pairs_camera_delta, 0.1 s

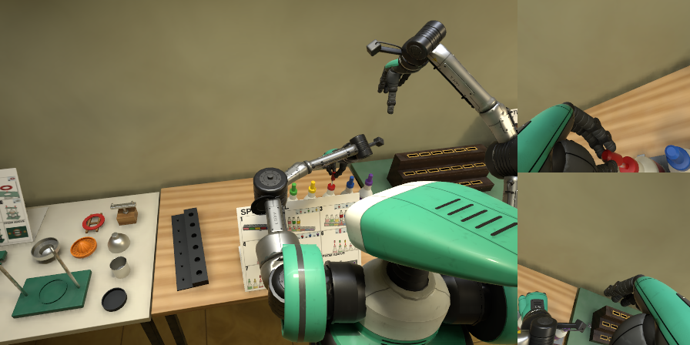R 353 -204 904, 1 76 66, 10 -65 75, 96, tips 15 -12 123, 21 106 124, 4 106 125, -13 107 122, -28 104 102. L 280 1 1215, 0 75 66, 47 58 -66, 7, tips 15 -34 124, 24 -56 125, 7 -56 125, -10 -42 56, -22 -42 51. Base. Camera 1049, 0 -75 -66

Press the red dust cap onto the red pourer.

R: position x=+0 y=+0 z=+0 | L: position x=-1 y=+1 z=-2 rotation rx=-1.0 ry=-0.6 rz=+0.7 grip=-7 thumb thumb_x=+1 thumb_y=-12 thumb_z=-3 index index_x=-1 index_y=+6 index_z=-2 middle middle_x=-1 middle_y=+6 middle_z=-3 ring ring_x=+0 ring_y=+0 ring_z=+0 little little_x=+1 little_y=+1 little_z=+1 | base forward=+0 left=+0 turn_left=+0.0
